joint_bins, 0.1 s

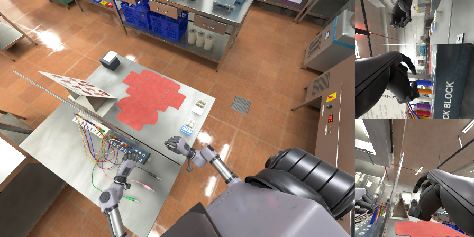R joints -33 -3 106 137 -45 -118, 333 -34 175, 72 63 -28, 44 -10 89, 8, tips 15 30 108, 22 63 109, 5 43 74, -11 40 66, -27 38 60. L joints -18 17 104 100 -44 -142, 426 171 102, 86 -23 -45, 4 92 -40, 7, tips 12 -31 108, 22 -62 109, 5 -45 65, -12 -42 58, -28 -40 53. Torso joints 577. Base. Head -34 69. Camera 206 -31 861, 30 -20 -93, -57 -82 0

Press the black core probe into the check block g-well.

128 128 128 128 128 128 22 128 128 128 128 128 128 128 128 128 128 128 128 128 128 128 120 127 142 102 129 165 22 128 128 128 128 128 128 128 128 130 128 128 129 128 128 129 128 128 128 128 128 128
